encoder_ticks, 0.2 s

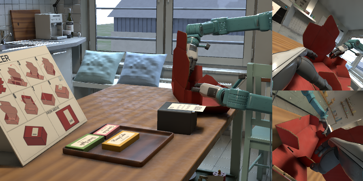R joints 88 46 -85 102 89 -49 -39, 530 -123 946, 32 -2 -95, 7 100 0, 34, tips 14 23 124, 21 71 125, 4 72 125. L joints 20 16 0 90 96 -72 -2, 477 111 921, -28 -93 -24, -93 32 -16, 96, tips 16 12 123, 22 -105 124, 4 -106 125. Torso joints 286. Base. Camera 873 1628 1253, -6 -98 -21, -100 7 0
3046,2573,1078,3211,3057,1496,1604,34,14,23,124,21,71,125,4,72,125,2278,2225,2046,3069,3139,1234,2030,96,16,12,123,22,-105,124,4,-106,125,286,0,0,2048

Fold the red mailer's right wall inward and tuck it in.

3090,2552,1078,3159,3182,1418,1601,37,14,21,124,22,72,125,4,73,125,2278,2229,2040,3060,3129,1233,2059,96,16,12,123,22,-105,124,-7,-102,125,284,0,0,2048
